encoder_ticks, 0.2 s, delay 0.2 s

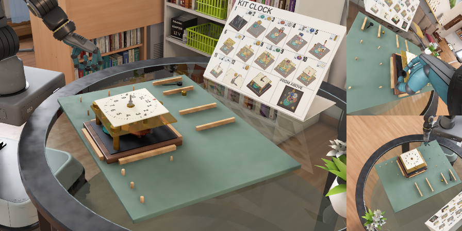R joints 14 -9 -9 119 28 41 -49, 433 -91 151, 0 0 -100, 99 15 0, 7, tips 16 25 90, 15 52 91, 5 37 54. Torso joints 229. Base. Camera 1010 -1084 649, -27 83 -49, 95 33 3
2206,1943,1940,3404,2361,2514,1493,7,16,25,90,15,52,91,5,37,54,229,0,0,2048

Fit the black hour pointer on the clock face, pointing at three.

2253,1975,2050,3360,2124,2440,1934,0,16,28,89,15,48,90,5,37,54,229,0,0,2048
